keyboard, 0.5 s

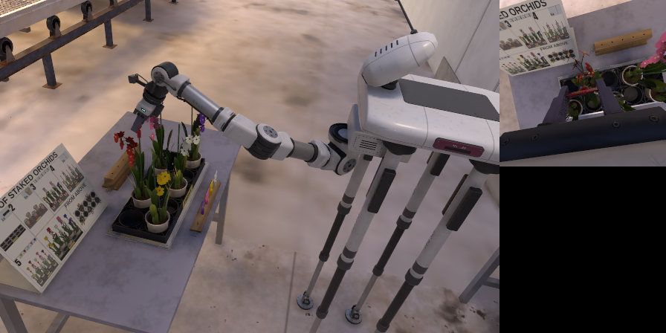R -287 713 1101, -42 90 9, 20 0 98, 44. Base. Camera 1107, 8 61 79, 99 -13 0

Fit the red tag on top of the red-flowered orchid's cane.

> a3 f2 w1 x6
